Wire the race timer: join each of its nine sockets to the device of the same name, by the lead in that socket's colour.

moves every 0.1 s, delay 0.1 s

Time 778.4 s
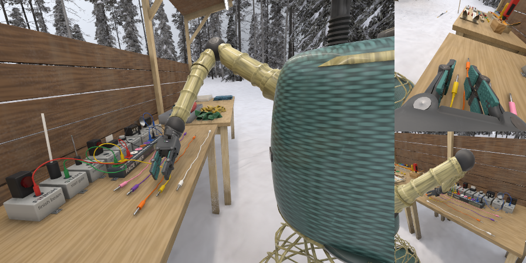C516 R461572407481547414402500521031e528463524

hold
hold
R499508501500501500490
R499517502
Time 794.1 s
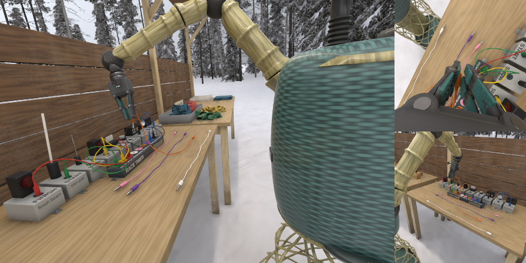C516 R427527454520596478402519496013e527427473

R492499545515491505500e500497493
R493499544516492505500
R493499544516493506500
R493500545516492507500
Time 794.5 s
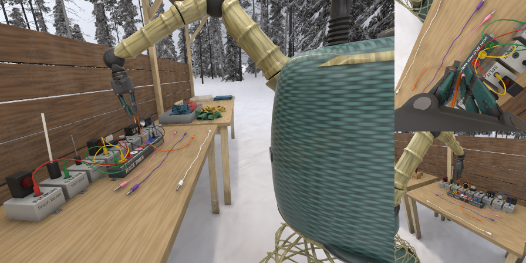C516 R423526473514599501402514488013e527426471

R495504544516493508500e505494491
R496510543517494508500e503495489
R496522538517494508500e497497482
R497534530517495508500e490499474
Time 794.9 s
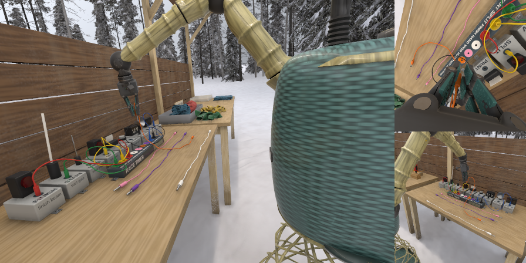C516 R420530493501597525402506481013e528423467

R499542519516496508500e483503467
R501546509514497507500e478507462
R501544503509498504500
R500539500
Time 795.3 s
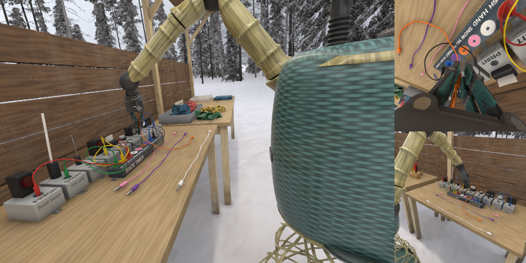C516 R420548500489589544403500476013e522425454

R500532500
R501525500
R501513499
hold
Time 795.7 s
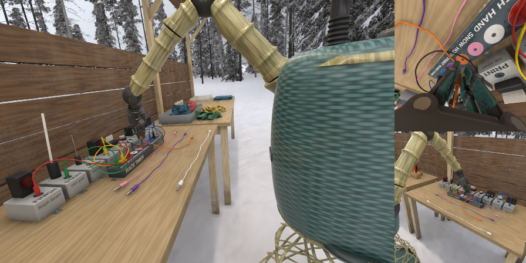C516 R420561500489588546403500476013e514430449

R500500499
hold
R500501500
R500505500
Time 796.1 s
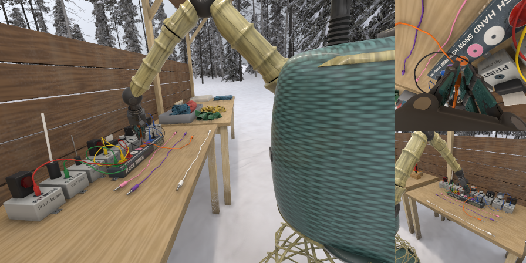C516 R420561500489588546403500476013e513431449

R499511500
R498513500
R499510499
R500508499e496504502
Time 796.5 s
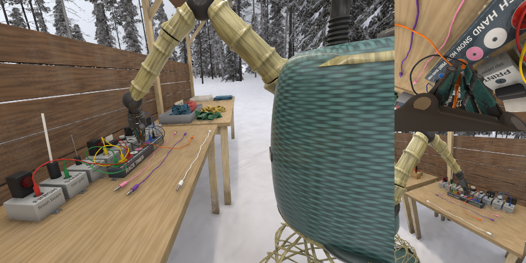C516 R419566500489588546403500476013e511433449

R500508500
R500506500
hold
hold
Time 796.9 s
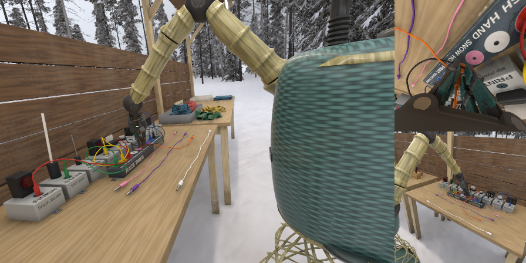C516 R419568500489588546403500476013e509434449

hold
R500504500494500499500
R500508500487500497500
R500510500484500496500
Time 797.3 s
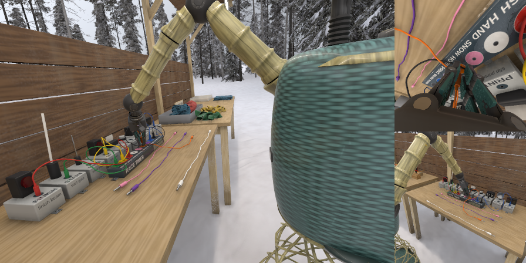C516 R419569500490591541403500476013e510434452

R500510500483500496500
R500511499483500497500
R500514499484500497500
R500517499489499498500
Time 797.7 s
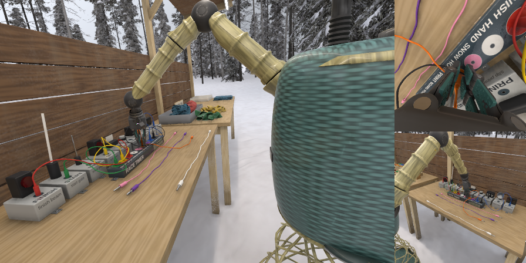C516 R419571500495598521403500476013e514438475

R500518499
R500517498
hold
hold
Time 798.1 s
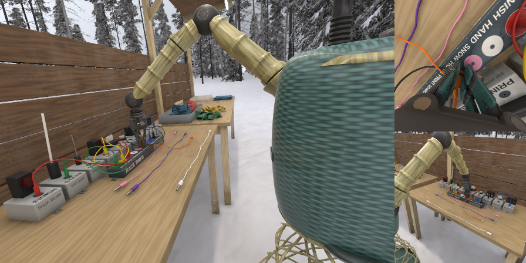C516 R419572500495598517403499476013e514440482

R500507499e502507515
R500499499496500498500
R500497499
hold
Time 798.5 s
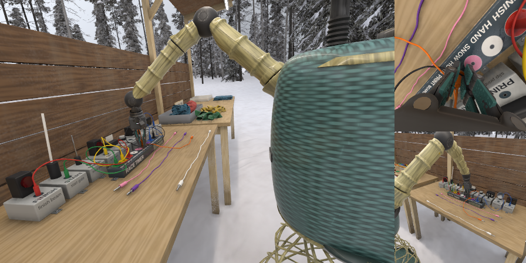C516 R419572500497599514403500476013e515440484

hold
R500498498500500500515
hold
hold
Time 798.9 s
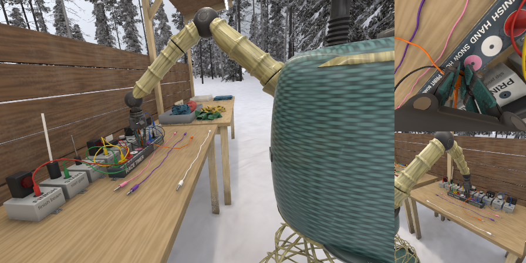C516 R419572500497599514403500476019e515441485

hold
hold
hold
hold
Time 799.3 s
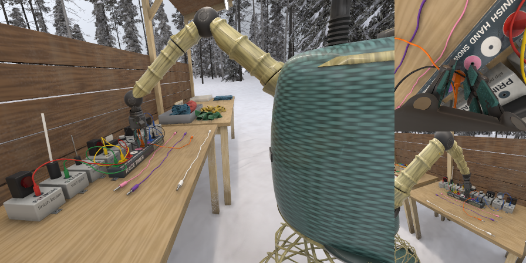C516 R419572500497599513403500476028e516441485

R501488496500500500503
R502476492500499500500
R503470490502495499500
R505472490504490498500
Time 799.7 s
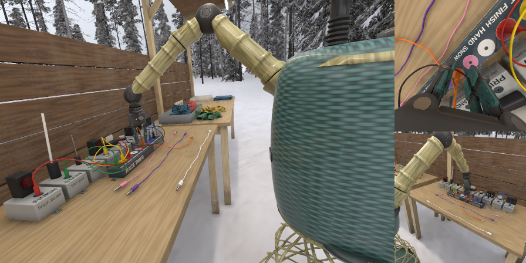C516 R420565498497599514403500474031e518438484

R505475492505486496500e511487492
R507476494506483495500e511488494
R508477496507482495500e512488493
R510476497507483495500
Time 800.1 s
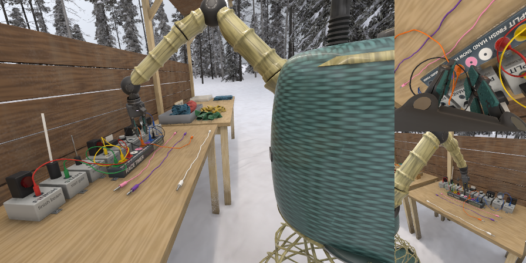C516 R423554495498598521412509454031e523432480

R514477500506483494500
R517480505506483493500
R520485510506483493500
R522489513506483492500
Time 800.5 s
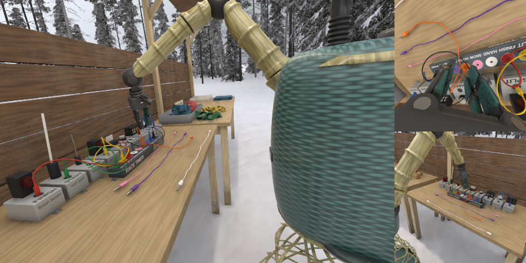C516 R429544496500595531428521434031e530426478

R523493516506484492500e516493507
R523497518506484492500e515495508
R522501518506484492500e513496507
R521502518506484491500
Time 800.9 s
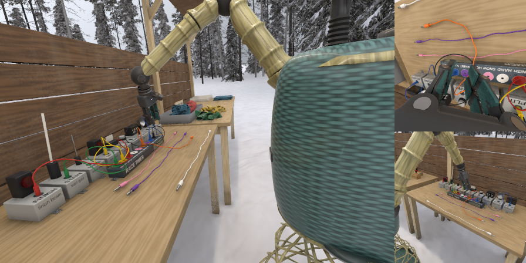C516 R439542504501592540450535421031e538422480

R521503519505484490500
R521504519505485490500
R521504520506485490500
R520503518506485490500
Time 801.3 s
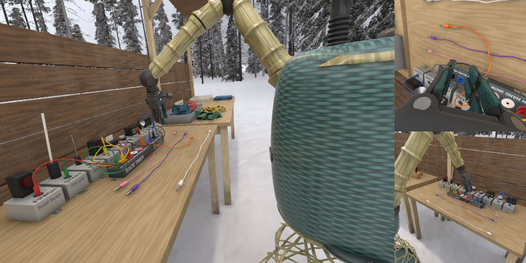C516 R448544513504588548477547415031e542421483

R519502518505485490500e508499507
R519503519505485489500e508500508
R519503520505486488500e506500505
R518502519505486488500e506499503
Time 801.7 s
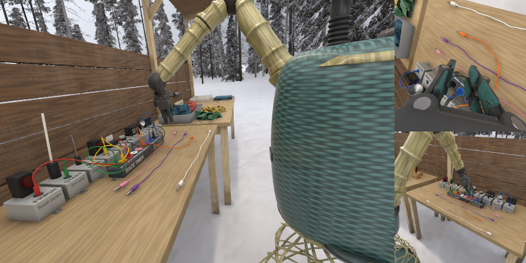C516 R457545521505583556505556417031e546420486

R518502518505486488500e506498503
R519502518505486488500e505499502
R518503519505487488500e504499502
R517502518505487487500e503499502
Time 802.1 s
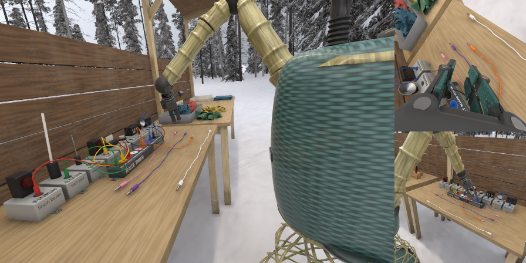C516 R465546530507577563533558426031e549420488

R517502517505487486500e502499501
R517503517505487486500e501500500
R517503518505488486500e501500500
R517503518504488486500
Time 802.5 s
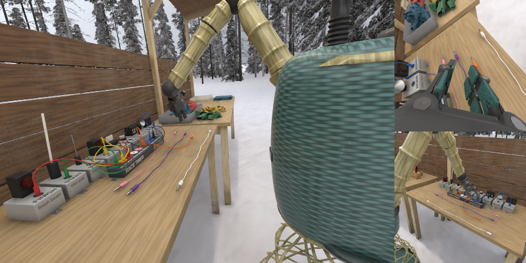C516 R472548538508570571558554439031e550420488

R516505517504488486500
R515507516505489486500
R513509515505489485500
R512511514504489484500e487505501
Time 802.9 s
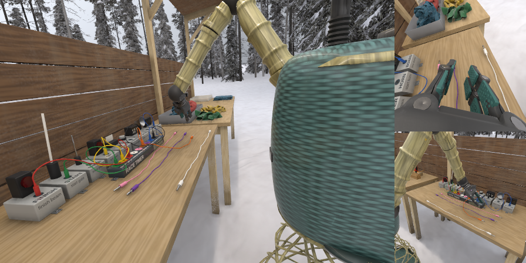C516 R479550546510563577578543455031e549420488

R511515513504490484500e484508502
R509518511504490485500
R506521508504490484500
R503522506504491483500
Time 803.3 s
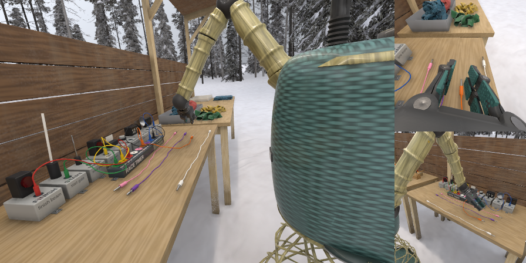C516 R483558552511556582593524471031e542424488

R500524503504491484500e466518496
R498525502503492485500e468520497
R498523500502495489500e472519499
R498520499501497495500e480515501
